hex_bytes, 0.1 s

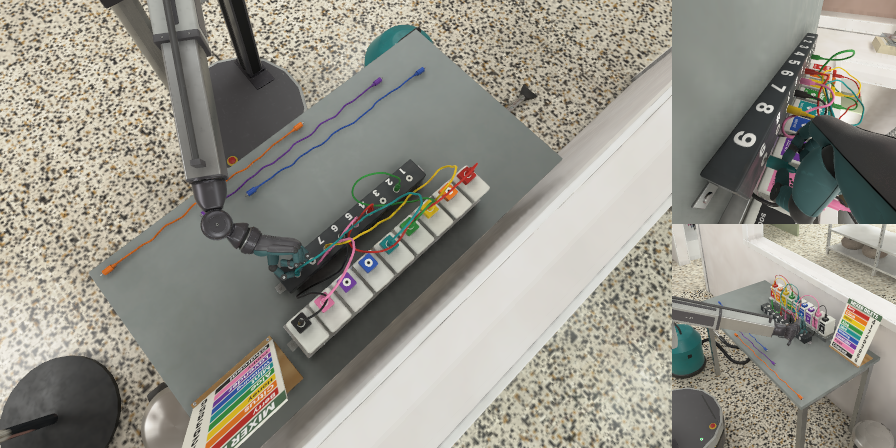R -74 882 119, 40 49 -77, 89 0 46, 0, tips 17 35 105, 19 57 103, 7 33 70, -8 29 64, -17 31 56. Base. Camera 948, 2 96 27, 100 -2 0

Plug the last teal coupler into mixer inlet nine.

81780080D800800800FEE80080D7FA7FF7F37F9800800800800800800800800800800800800
